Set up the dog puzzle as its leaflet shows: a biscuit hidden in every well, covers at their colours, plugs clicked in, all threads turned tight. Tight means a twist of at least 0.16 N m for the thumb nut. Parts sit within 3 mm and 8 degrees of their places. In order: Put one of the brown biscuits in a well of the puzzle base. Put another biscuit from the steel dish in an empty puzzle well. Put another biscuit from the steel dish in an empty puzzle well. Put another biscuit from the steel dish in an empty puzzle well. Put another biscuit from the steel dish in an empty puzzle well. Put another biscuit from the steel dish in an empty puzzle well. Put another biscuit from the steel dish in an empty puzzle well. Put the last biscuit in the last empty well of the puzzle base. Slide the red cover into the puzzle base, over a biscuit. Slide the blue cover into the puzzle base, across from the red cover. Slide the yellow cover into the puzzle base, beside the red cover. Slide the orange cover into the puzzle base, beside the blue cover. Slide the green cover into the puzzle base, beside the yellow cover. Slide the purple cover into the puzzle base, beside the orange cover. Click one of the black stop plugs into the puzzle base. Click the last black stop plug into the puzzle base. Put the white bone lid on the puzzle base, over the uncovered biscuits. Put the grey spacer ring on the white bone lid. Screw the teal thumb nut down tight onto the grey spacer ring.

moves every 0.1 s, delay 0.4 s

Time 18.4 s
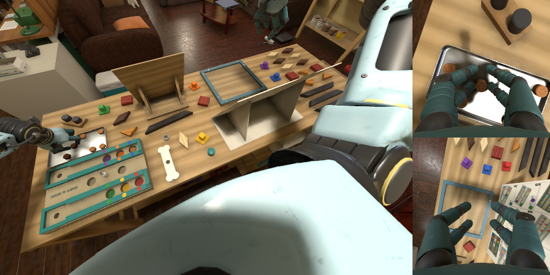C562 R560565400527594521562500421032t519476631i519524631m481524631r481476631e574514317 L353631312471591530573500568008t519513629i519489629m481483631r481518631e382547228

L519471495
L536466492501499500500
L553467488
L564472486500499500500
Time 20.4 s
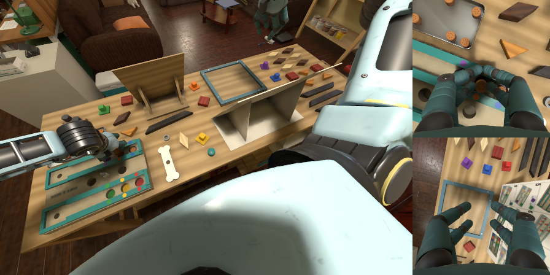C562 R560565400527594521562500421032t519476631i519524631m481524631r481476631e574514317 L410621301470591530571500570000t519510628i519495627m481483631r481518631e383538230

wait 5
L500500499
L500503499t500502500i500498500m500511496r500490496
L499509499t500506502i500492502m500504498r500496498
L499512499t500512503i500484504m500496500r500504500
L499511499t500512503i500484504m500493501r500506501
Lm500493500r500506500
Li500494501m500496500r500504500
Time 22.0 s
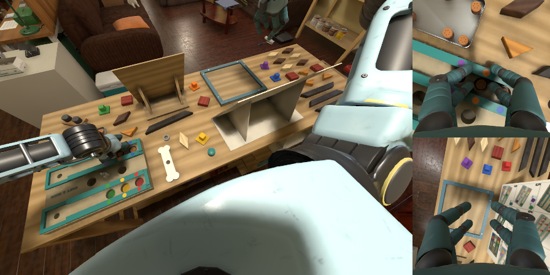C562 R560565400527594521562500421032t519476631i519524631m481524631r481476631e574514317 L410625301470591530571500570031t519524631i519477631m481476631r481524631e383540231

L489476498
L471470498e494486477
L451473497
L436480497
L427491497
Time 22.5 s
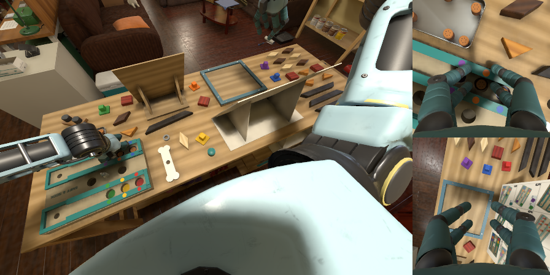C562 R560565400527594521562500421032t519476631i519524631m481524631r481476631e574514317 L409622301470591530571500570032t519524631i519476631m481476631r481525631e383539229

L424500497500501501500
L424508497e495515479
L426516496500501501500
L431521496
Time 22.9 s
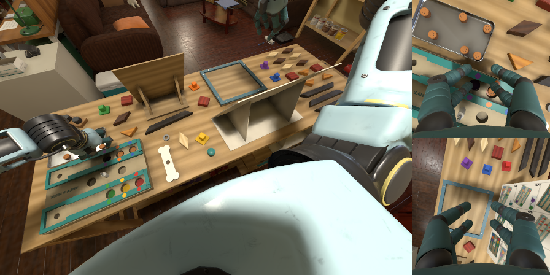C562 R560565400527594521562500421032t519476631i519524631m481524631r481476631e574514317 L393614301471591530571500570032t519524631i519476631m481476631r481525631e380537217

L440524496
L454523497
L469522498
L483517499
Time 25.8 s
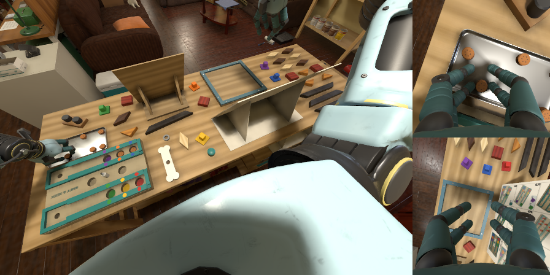C562 R560566400527594521562500421032t519476631i519524631m481524631r481476631e574515317 L352631300471591531573500569013t519514631i519485631m481483632r481519632e378547215

L499500498t500498500
L501492498
L505481498
L519469497
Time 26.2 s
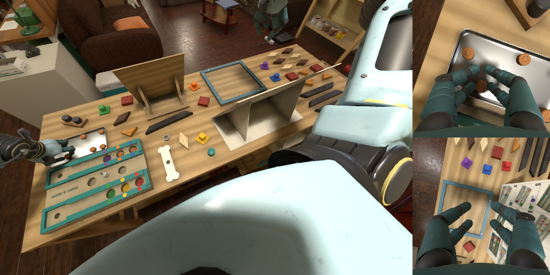C562 R560566400527594521562500421032t519476631i519524631m481524631r481476631e574515317 L352632301471591531573500569001t519510628i519493627m481483630r481518630e379547215

L537463495e499485486
L555464493e500483490
L567470493500499499500e501486496
L573482492
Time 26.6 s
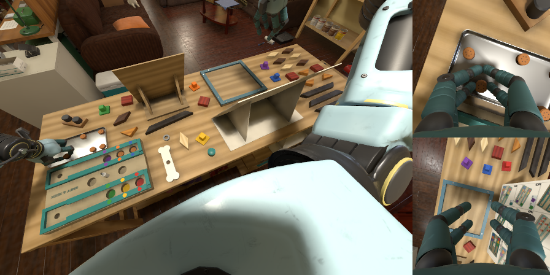C562 R560565400527594521562500421032t519476631i519524631m481524631r481476631e574514317 L353628300471591531573500569000t519509628i519494627m481483631r481517631e379546213

L574492492499499499500
L568501492
L559507493499499500500
L544512494
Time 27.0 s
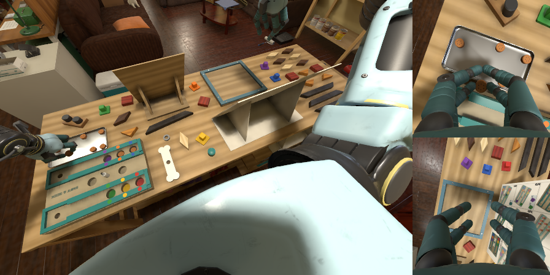C562 R560565400527594521562500421032t519476631i519524631m481524631r481476631e574515317 L371617299471590531572500569000t519509629i519494627m481482631r481517631e378541210

L529514496
L515510497500500499500
hold
hold
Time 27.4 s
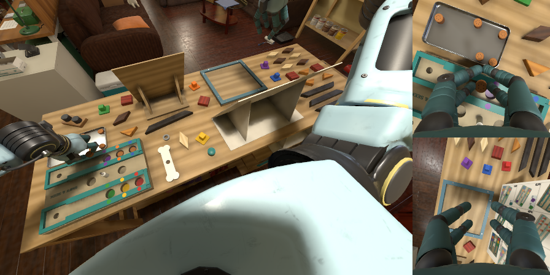C562 R560565400527594521562500421032t519476631i519524631m481524631r481476631e574514317 L392617296470591530572500570000t519509629i519494627m481482631r481517630e379540215

L501500498
hold
hold
hold
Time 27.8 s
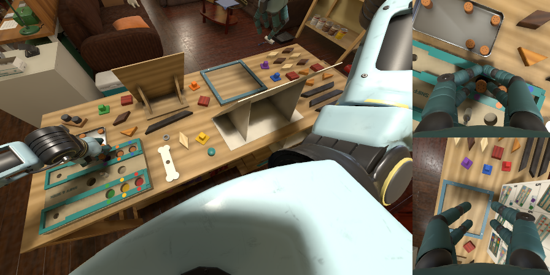C562 R560565400527594521562500421032t519476631i519524631m481524631r481476631e574514317 L398620296470591530571500570000t519509629i519494627m481482631r481517630e379541217

L500500499
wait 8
L500506500t500501500i500499500m500511496r500489496
L500512501t500507501i500492502m500504498r500496498
L500513501t500512502i500485504m500496500r500504500
L500509500t500513502i500484503m500494500r500507500
L500505499m500494501r500507501
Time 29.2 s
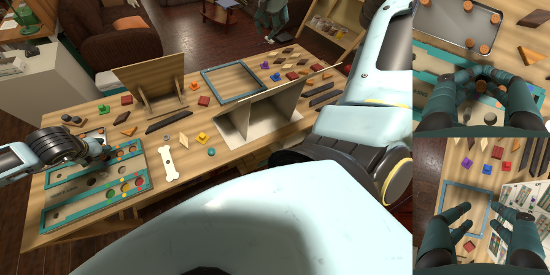C562 R560565400527594521562500421032t519476631i519524631m481524631r481476631e574514317 L398620296471591530571500570000t519509629i519494627m481482631r481517630e379541217

Li500494501m500496500r500504501
hold
L500498499500499500500
L499488499
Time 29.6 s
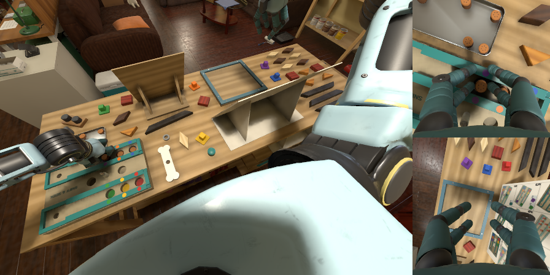C562 R560565400527594521562500421032t519476631i519524631m481524631r481476631e574514317 L398624296471591530571500570025t519522631i519480630m481478631r481522631e379543219

L494478500500497500500
L477472502500490500500e499488493
L456471506501482500500m500501500e500488495
L437477508500473500500
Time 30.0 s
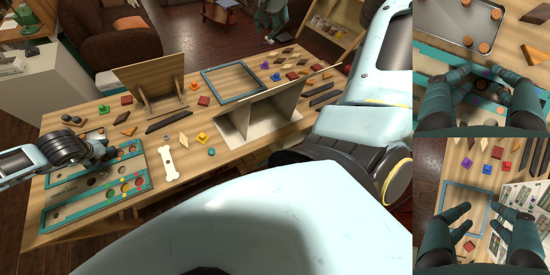C562 R560565400527594521562500421032t519476631i519524631m481524631r481476631e574514317 L398623296470591530571500570031t519524631i519477631m481475631r481525631e379542219

L426486509500467500500
L421496509500462500500
L420504510500460501500
L421512509500459501500
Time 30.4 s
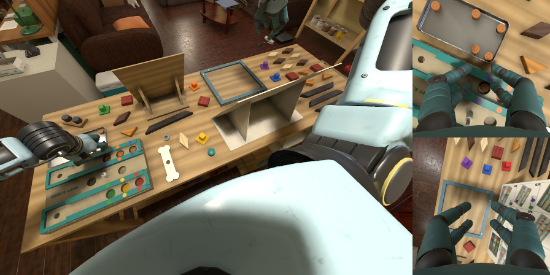C562 R560566400527594521562500421032t519476631i519524631m481524631r481476631e574515317 L389616298467591526561500579031t519524631i519477631m481476631r481524631e379540217

L425518509500461501500
L433521508501466502500
L443523506501473502500
L460522504501481502500
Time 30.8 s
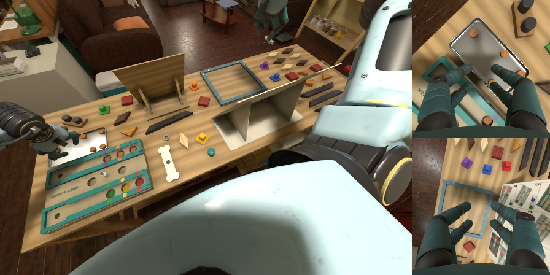C562 R560565400527594521562500421032t519476631i519524631m481524631r481476631e574514317 L362615301460591509523500597031t519524631i519476631m481476631r481524631e381541224

L475521502501488502500
L488514500501493502500
hold
L499502499500499501500
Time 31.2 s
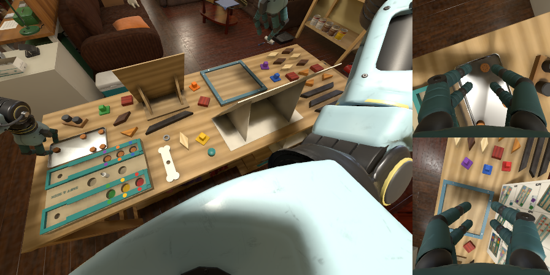C562 R560566400527594521562500421032t519476631i519524631m481524631r481476631e574514316 L340622303460591493485501599031t519524631i519476631m481476631r481524631e387550239

hold
hold
hold
hold
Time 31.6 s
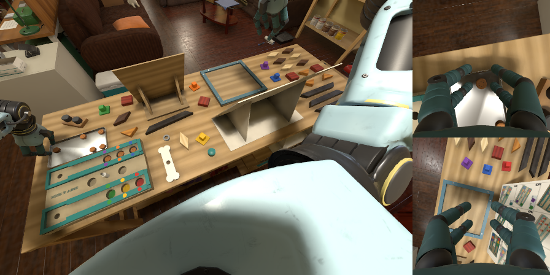C562 R560565400527594521562500421032t519476631i519524631m481524631r481476631e574514316 L336627304459591490476500597031t519524631i519476631m481476631r481524631e390553243

L501506498
L501511498500501500500
L501514499
L501511499
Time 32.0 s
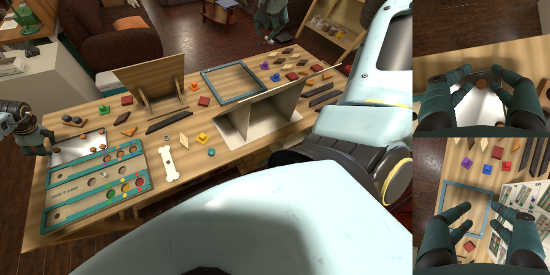C562 R560566400527594521562500421032t519476631i519524631m481524631r481476631e574514316 L335627304459591490476500597031t519524631i519476631m481476631r481524631e390553243

L501507499
hold
hold
hold
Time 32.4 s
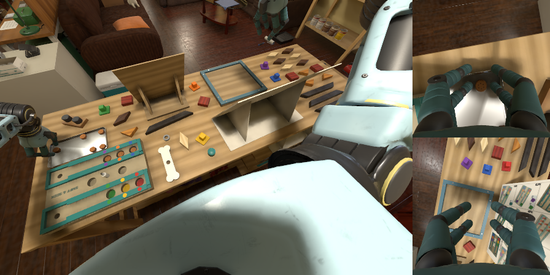C562 R560565400527594521562500421032t519476631i519524631m481524631r481476631e574514317 L336631304459591490477500597031t519524631i519476631m481476631r481524631e391556244

hold
hold
hold
L501502498t500489500i500512500m500511500r500488500
hold
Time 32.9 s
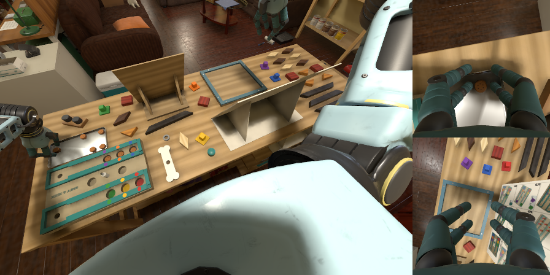C562 R560566400527594521562500421032t519476631i519524631m481524631r481476631e574514317 L335632304459591490477500597031t519524631i519476631m481476631r481524631e391556245

Lt500496500i500503500m500503500r500496500
L500503497t500499499i500504498m500505498r500493498
Lt500496498i500508496m500511496r500488495
Lt500494497i500511495m500513495r500485494
Li500508497r500486495
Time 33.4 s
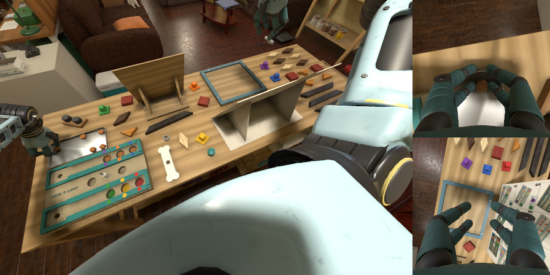C562 R560566400527594521562500421032t519476631i519524631m481524631r481476631e574514317 L335631304459591491477500597013t519515631i519485631m481482632r481520632e391556245

L501500497t500498499
L503491496500499501500i500501500
L507480495500497501500
L523469489500492500500
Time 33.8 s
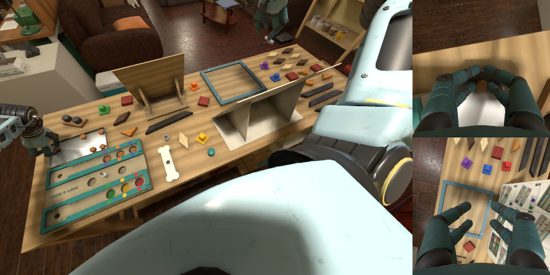C562 R560566400527594521562500421032t519476631i519524631m481524631r481476631e574514317 L335632304459591491477500597001t519511628i519494627m481483630r481518631e391556245

Re498501501 L542463482500486500500e485468478
L560464476500480500500e487466477
L569467472500476500500e490474481
L574472471499473499500e495479487
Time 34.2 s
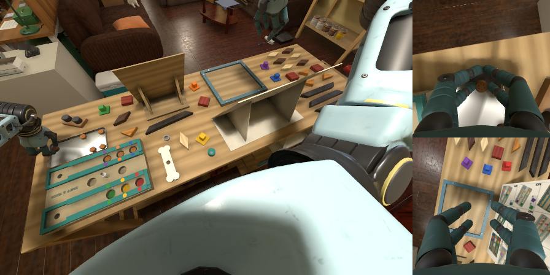C562 R560565400527594521562500421032t519476631i519524631m481524631r481476631e575514316 L338627303459590489474500597000t519510628i519495627m481483630r481518631e389552241

L576475471499470499500e497486490
L578479470499468498500e500488497
L579484469499467499500e501492500
L580490469498467499500e502498504
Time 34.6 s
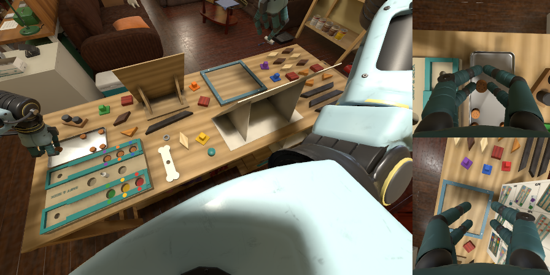C562 R560565400527594521562500421032t519476631i519524631m481524631r481476631e574514317 L359616295462590481451498587000t519510628i519495627m481483630r481518631e384542233

L581496469498467499500e503500507
L581503470498467498500
L581509470499468498500
L580513471499470498500
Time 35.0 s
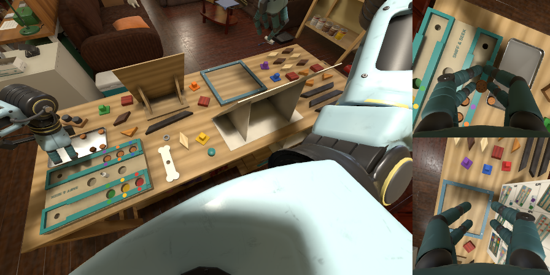C562 R560565400527594521562500421032t519476631i519524631m481524631r481476631e574514317 L386610286471591469423497564000t519510628i519495627m481483630r481518631e384538231

L578516471499472498500
L571517474499475499500
L562517477499480499500
L547518482499485498500
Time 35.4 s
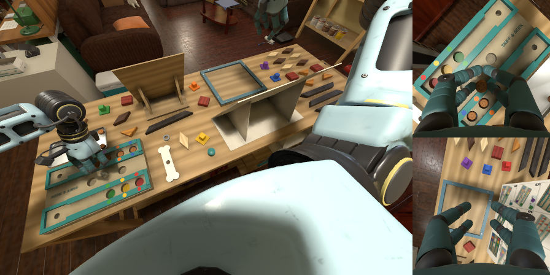C562 R560565400527594521562500421032t519476631i519524631m481524631r481476631e574514317 L413612276484591461406498533000t519510628i519495627m481483630r481518631e385540234

L531517487500490498500
L517512492500494498500
L507506496
hold
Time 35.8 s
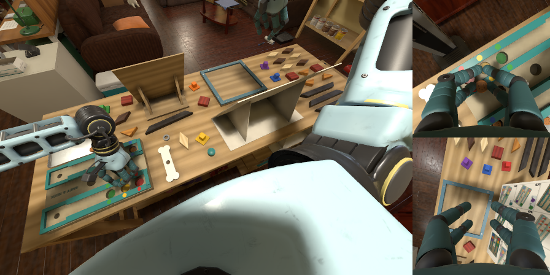C562 R560565400527594521562500421032t519476631i519524631m481524631r481476631e574514317 L434618269494591458400498510000t519510628i519495627m481483630r481518631e387544239

hold
hold
hold
hold
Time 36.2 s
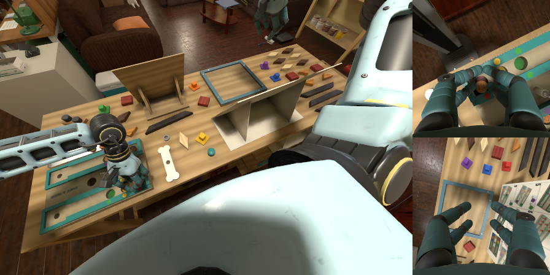C562 R560565400527594521562500421032t519476631i519524631m481524631r481476631e574514317 L439621267498591458400500504000t519510628i519495627m481483630r481518631e388546241

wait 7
L499505498t500501500i500499500m500511496r500487496
L499510497t500505502i500494502m500506498r500493498
L499511497t500510503i500486504m500498500r500501500
L499509498t500512503i500483504m500493501r500505501
Lt500509501m500493500r500506500
Lm500493500r500505500
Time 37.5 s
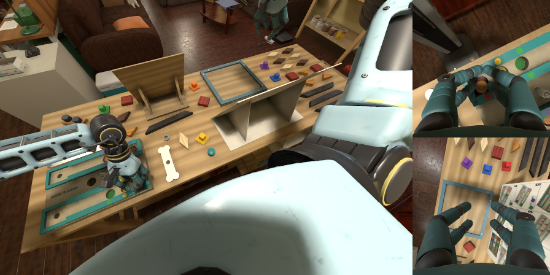C562 R560565400527594521562500421032t519476631i519524631m481524631r481476631e574514317 L439623267498590458400500504002t519512629i519493627m481483631r481518631e388547241

Lm500492501r500502500
L500499499m500491502
L500490499500501500500m500491502
L496479502500504500500m500490502
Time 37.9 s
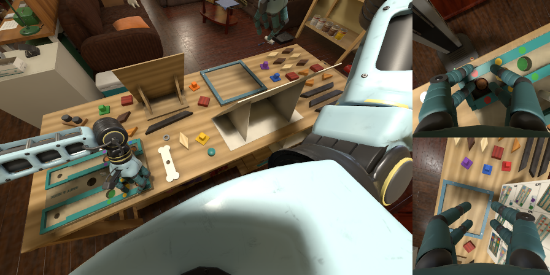C562 R560565400527594521562500421032t519476631i519524631m481524631r481476631e574514317 L438625267498591458400500504030t519524631i519478631m481481630r481524631e388547241

L480472512500516500500m500491501
L461472523500529500500m500498501
L447479532500540500500m500503500e503483503
L441486536500546501500m500505500
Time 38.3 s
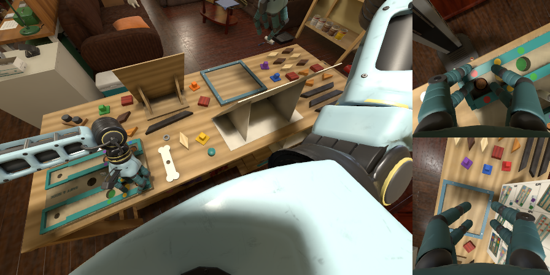C562 R560565400527594521562500421032t519476631i519524631m481524631r481476631e574514317 L438622267498591458400500505031t519524631i519477631m481475631r481524631e388546240

L441491537500550501500
L444495536500551501500
L447497534500551501500
L448499534501551502500
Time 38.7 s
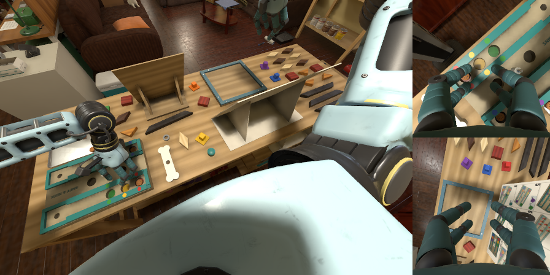C562 R560566400527594521562500421032t519476631i519524631m481524631r481476631e574515317 L423615277483591462410501543032t519524631i519476631m481474632r481524631e387541240

L449500533501551502500
L451502534501552501500
L452504534501552501500e492498483
L453506534501552501500e492501483
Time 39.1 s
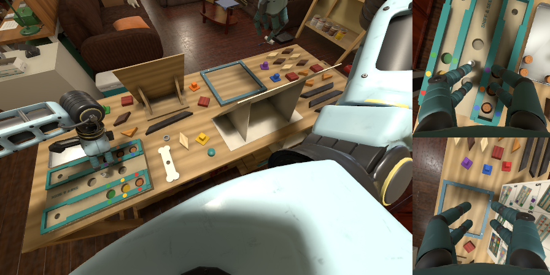C562 R560566400527594521562500421032t519476631i519524631m481524631r481476631e574515317 L404614289465591477448501585032t519524631i519476631m481476632r481524631e387539238

L452508534502551501500e492501482
L452510535502551501500
L451512536502551501500
L450513536502551501500
